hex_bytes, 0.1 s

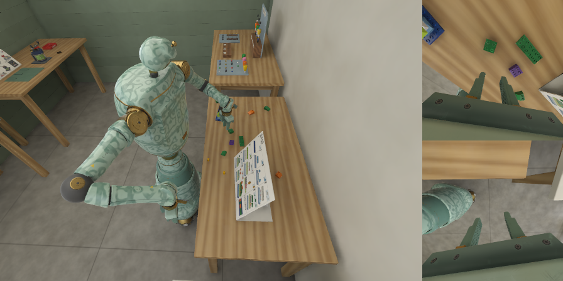R -195 909 355, 0 100 -1, 17 -1 -99, 50. L 76 983 1009, 1 100 -1, 49 -1 -87, 33. Base. Camera 1087, -2 74 67, 100 3 0

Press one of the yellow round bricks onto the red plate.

8008008008008008008BA7599348137F27EE8E1B37800800800
